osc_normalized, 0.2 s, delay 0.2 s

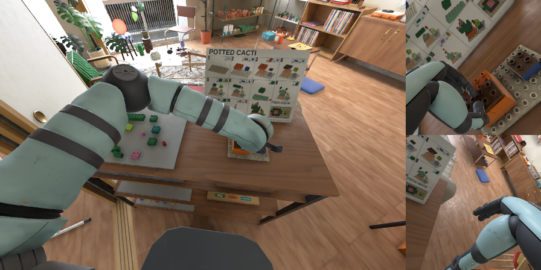R 448 -369 377, -8 3 -100, 90 -42 -8, 81, tips 13 -10 103, 18 89 104, 3 90 105. L 474 -95 58, 0 1 -100, -100 3 0, 5, tips 15 -25 90, 15 -49 92, 5 -36 62. Base. Head 7 43. Camera 149 8 497, 62 9 -78, 12 -99 -2

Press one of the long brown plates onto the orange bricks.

[-0.001, 0.002, 0.001, 0.000, 0.000, 0.000, -1.00, 0.000, 0.000, 0.000, 0.000, 0.000, 0.000, 0.000, 0.000, 0.000, -0.004, 0.000, -0.046, 0.000, 0.000, 0.000, 1.00, 0.001, -0.018, -0.001, 0.000, 0.006, 0.000, 0.000, 0.000, 0.000, 0.000, 0.000, 0.000, 0.000, 0.000]
